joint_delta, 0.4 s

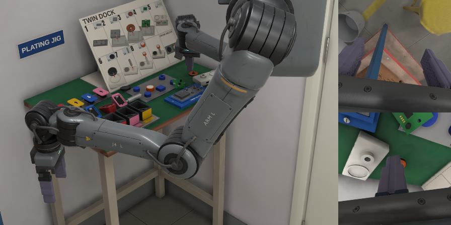R joints -1 12 50 86 32 -81 17, 236 -702 886, -4 -30 -95, 99 -15 0, 0. L joints 22 -6 -15 76 2 -98 15, 540 104 919, 0 0 -100, 0 100 0, 94. Torso joints 567. Base. Camera 111 1174 1783, 10 -86 -51, -99 -10 -3

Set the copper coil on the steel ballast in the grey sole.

R613606621298421445453556 L500500500500500500500500 B500500500
